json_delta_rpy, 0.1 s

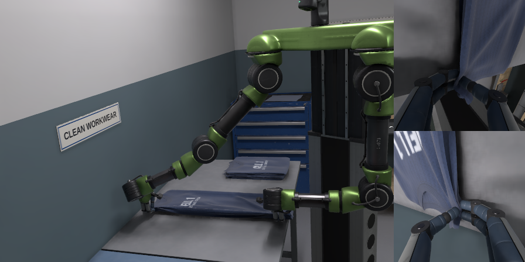R 412 -660 34, -38 -33 -86, 77 40 -50, 0, tips 0 -8 141, 12 9 144, -12 9 144. L 104 -154 35, -45 -27 -85, -73 -43 53, 0, tips 0 7 141, 12 -9 145, -12 -9 144. Base. Camera 1289 798 805, -61 -75 -25, -76 65 -9

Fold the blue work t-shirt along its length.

{"right": {"position": {"x": -0.6, "y": 0.6, "z": 0.0}, "grip": 0.06, "thumb": {"thumb_x": 0.0, "thumb_y": -18.1, "thumb_z": 6.1}, "index": {"index_x": 0.0, "index_y": 16.0, "index_z": 4.0}, "middle": {"middle_x": 0.0, "middle_y": 16.0, "middle_z": 4.0}}, "left": {"grip": 0.05, "thumb": {"thumb_x": 0.0, "thumb_y": 19.1, "thumb_z": 6.0}, "index": {"index_x": 0.0, "index_y": -17.0, "index_z": 4.0}, "middle": {"middle_x": 0.0, "middle_y": -16.0, "middle_z": 4.0}}}
